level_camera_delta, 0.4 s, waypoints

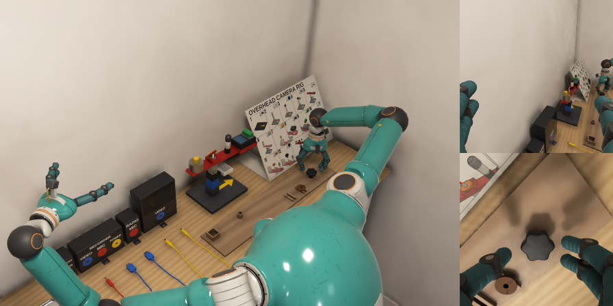R 348 1238 1476, 1 100 -1, 100 -1 7, 55, tips 0 -37 146, 12 36 146, -12 35 146. L -359 828 927, 27 7 96, 96 11 -27, 126, tips 0 75 145, 12 -74 147, -12 -74 147. Base. Camera 1297, 1 62 78, 100 -2 0

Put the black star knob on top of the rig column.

R499521499500499501490t500505500i500495500m500496500 L500500500 B500500500
